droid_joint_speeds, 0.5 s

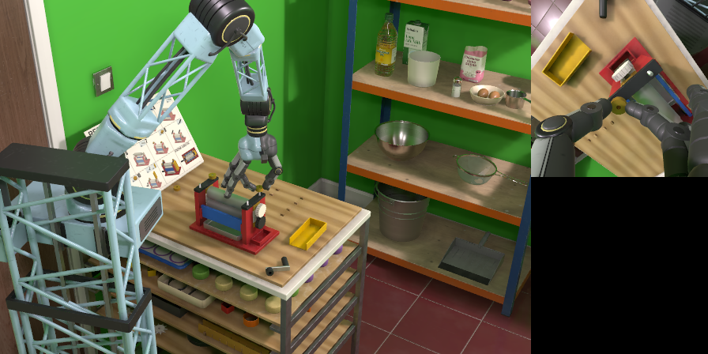R joints 73 37 47 125 -49 37 -106, 489 -295 198, 0 -2 -100, -42 91 -2, 17, tips 0 -23 175, 30 100 175, 0 18 177, -30 101 174. Torso joints 684. Base. Camera -1330 -820 1347, 83 23 -51, 27 -96 0

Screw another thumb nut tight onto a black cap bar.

[-0.03, 0.02, -0.03, 0.00, -0.03, -0.02, 0.03, 0.98, 0.000, 0.000, 0.000, 0.000, 0.000, 0.000, 0.000, 0.000, 0.000, 0.000, 0.000, 0.000, 0.000, 0.000, 0.000, 0.000]
